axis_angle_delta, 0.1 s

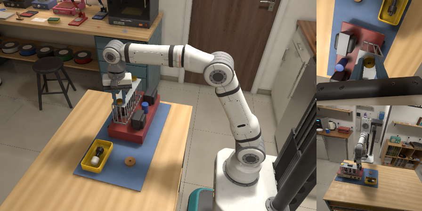R 624 -12 1051, 0 0 -100, 94 33 0, 25. Base. Camera 314 731 1698, 14 -75 -65, -98 -21 2

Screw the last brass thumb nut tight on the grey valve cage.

position: 0.0 0.0 0.0; rotation: 0.00 0.00 -1.00 29.5; gripper: 1.4
base: 0.0 0.0 0.0
